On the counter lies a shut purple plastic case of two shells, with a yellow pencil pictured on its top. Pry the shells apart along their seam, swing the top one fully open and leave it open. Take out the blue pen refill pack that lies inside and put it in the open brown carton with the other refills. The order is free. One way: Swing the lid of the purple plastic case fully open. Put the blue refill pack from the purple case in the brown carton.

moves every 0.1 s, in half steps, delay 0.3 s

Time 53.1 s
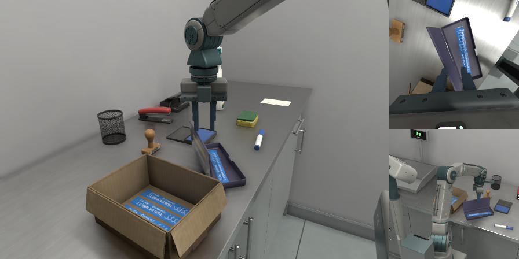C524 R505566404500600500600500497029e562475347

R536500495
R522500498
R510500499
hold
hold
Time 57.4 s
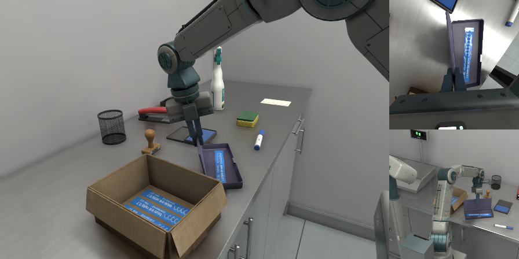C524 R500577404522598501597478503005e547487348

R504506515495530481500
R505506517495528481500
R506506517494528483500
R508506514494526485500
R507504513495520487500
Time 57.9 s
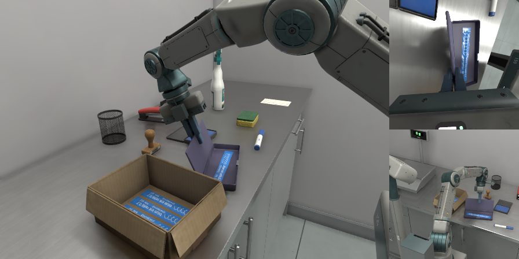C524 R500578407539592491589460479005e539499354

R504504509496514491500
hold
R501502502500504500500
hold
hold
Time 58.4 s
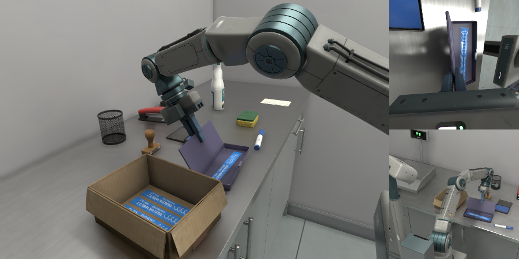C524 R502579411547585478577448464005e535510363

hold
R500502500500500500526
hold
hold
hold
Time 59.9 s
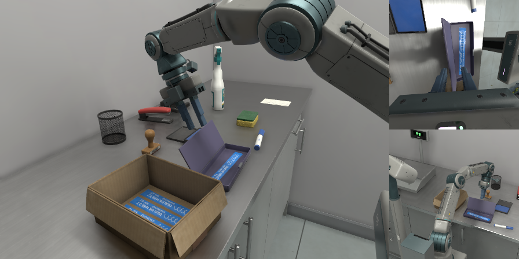C524 R500567411535592483582461458031e539501361

R555510465516506531500e581420438
R550512469515506525500e579436453
R540512477511504518500
R525508485507502513500
R512504491504502507500
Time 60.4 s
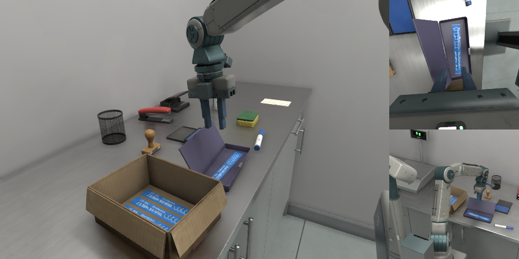C524 R513566403508600495586490449031e558477344

R505502497
hold
hold
hold
R501510502505500497506
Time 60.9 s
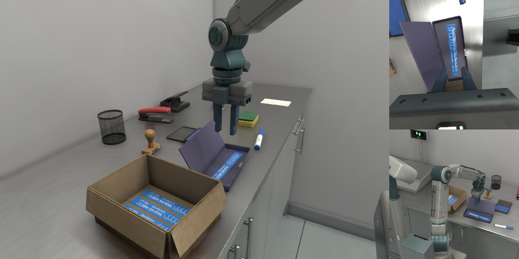C524 R517567400500600500585500447031e568470340

R503524505511500493500
R504546509518500489500
R508562514523500486500
R508574514525500485500
R510574514523500486500
R509570512519500487500
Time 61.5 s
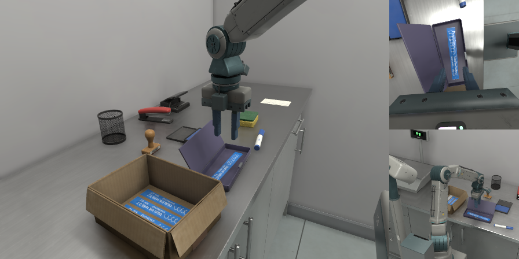C524 R518572401504600507585500447037e565471338

R506564509516500490500
R501550504
R501534502504500499500
R501522502
R502518499
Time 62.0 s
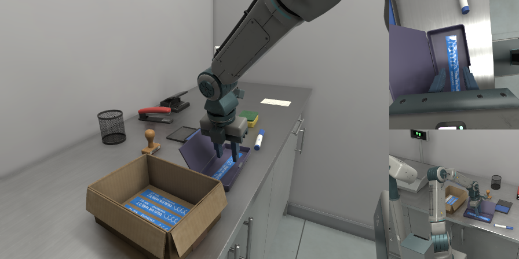C524 R520590405516596525585499447037e552481333

hold
hold
R502516499499500498493
hold
hold
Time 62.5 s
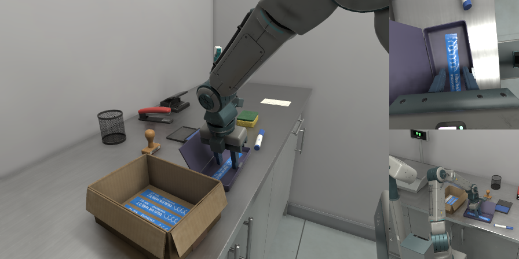C524 R520594405516595527585500447037e549483332

R502518499498500501493
hold
R500518500499500498492
R500516500499500498500
hold
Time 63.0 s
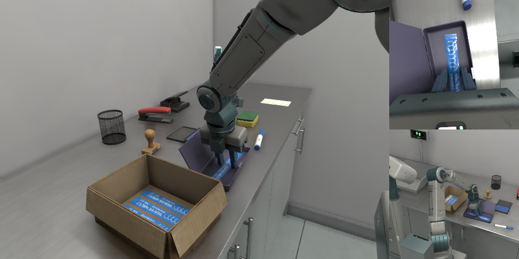C524 R520594405516595527585501447029e549483332

hold
R500516500500500500493
R500516500500500500504
R500508500
R500500500
R500490500
R500476500
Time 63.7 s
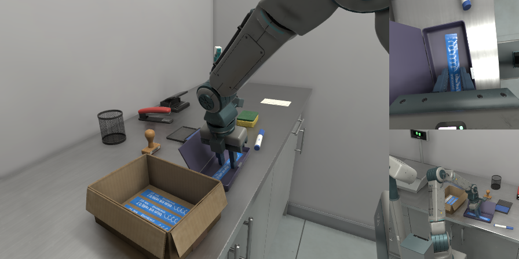C524 R520594405516595527585500447026e549483332

R500454500
R499436498
R497416495
R492404492500498500500
R485408483499490498500
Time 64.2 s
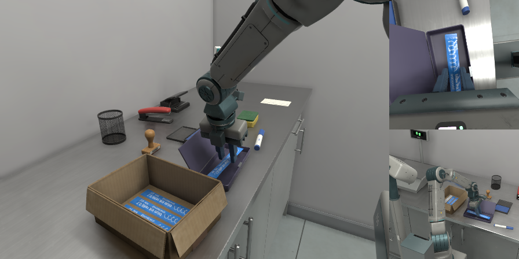C524 R520588405516595527585500447025e552481331

R477422473499484498500
R465444460500476500500
R458464451500470500500
R453478444500464500500
R448484441500462500500
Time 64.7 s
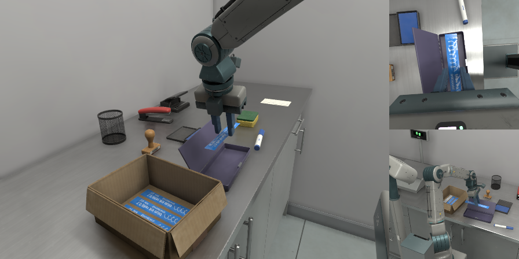C524 R516566400515595528589500454025e563473328

R447488437500462500500
R444492436500462500500
R441496433498460501500
R440502429498460501500
R437508425500462500500
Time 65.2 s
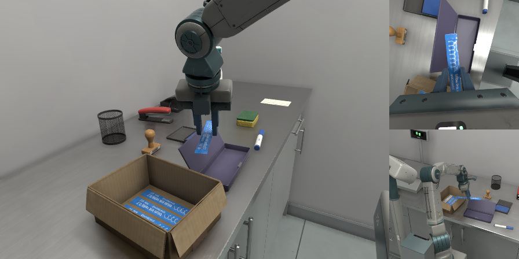C524 R504561386505595531599500484025e568470324

R436514421500462500500
R434516422500462500500e479516474
R438516427498464501500
R447514437498468501500
R458512449498474501500
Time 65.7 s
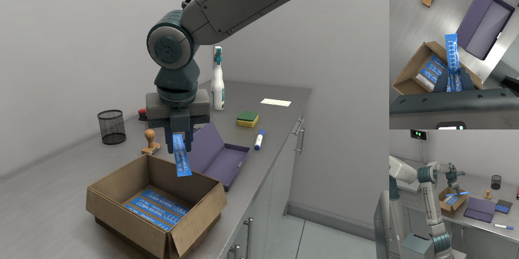C524 R488563367495595531598499518025e567471320

R473506466501484502500
R484504479501490502500
R491502490
hold
hold
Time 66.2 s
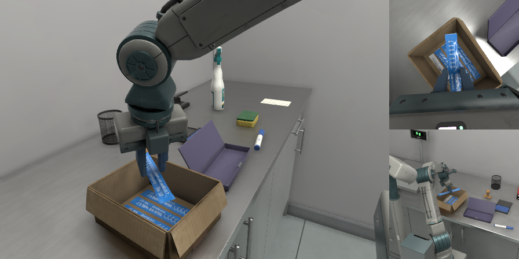C524 R477565354488595529592500540025e562475316

hold
R501506502500494500500
R501516504500486500500
R502530506500474500500
R500538506500466500500
R500546506500462500500
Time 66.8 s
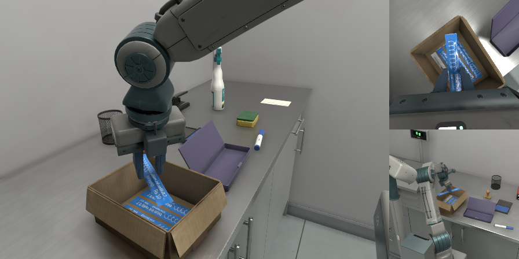C524 R476566353487595528591500542025e562475315

R500548506500462500500
R502550508500462500500
R502550506500466500500
R502550506500472500500
R499548504500478500500
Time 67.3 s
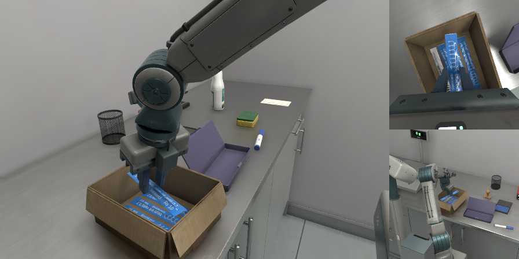C524 R476576354480595524575500566025e561475320

R499542502
R500538500498496501500
R499528498
R500518500
hold
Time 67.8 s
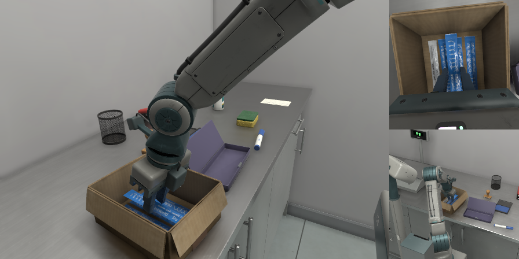C524 R476588356475595519559499581025e557477325

hold
hold
R502500499500500500511
hold
R500500500
hold
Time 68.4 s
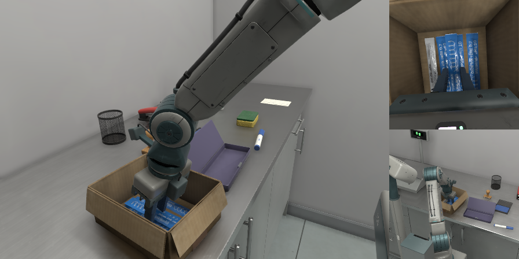C524 R476592355475595518559500581025e555479326

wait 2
R502498499
R504490499
R507476496
R513454493
R517432487
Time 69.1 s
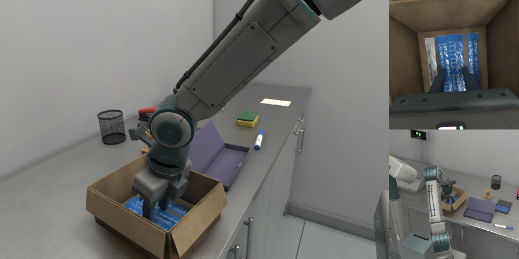C524 R476592355475595518559500581036e555479326

R523410486
R528398487
R531394494
R532396498
R530406505
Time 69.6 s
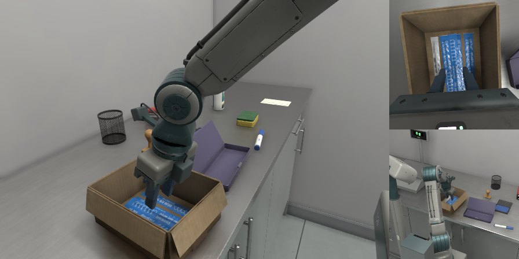C524 R480579353475595518559500581036e564472325

R525420508
R517444508
R510464506
R505484503
R502496501502500499500
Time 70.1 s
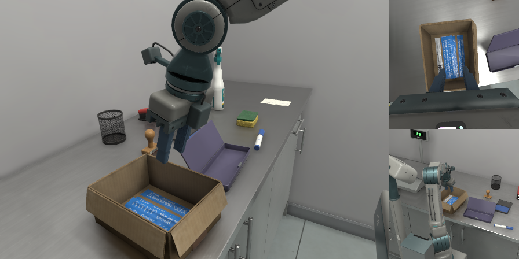C524 R487555353475595518559500581036e581464327

R500500500
hold
R500500500
hold
hold
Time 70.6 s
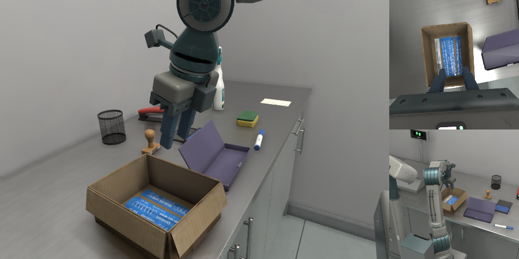C524 R489550354475595518559500581036e584463328

hold
hold
hold
hold
hold
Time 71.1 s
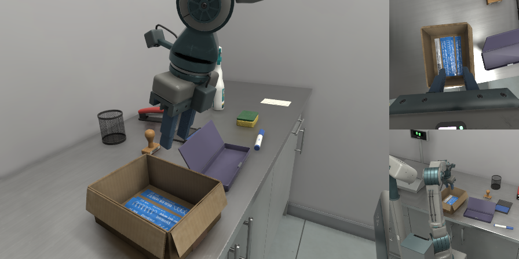C524 R489550353475595519559500581036e584463328

hold
hold
hold
hold
hold
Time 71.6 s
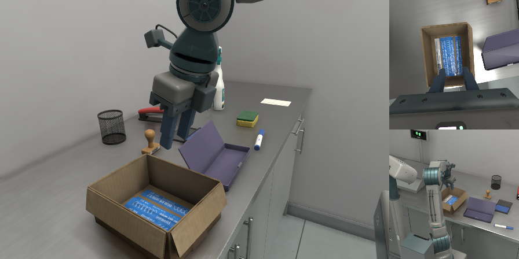C524 R489550353475595519559500581036e584463328

done
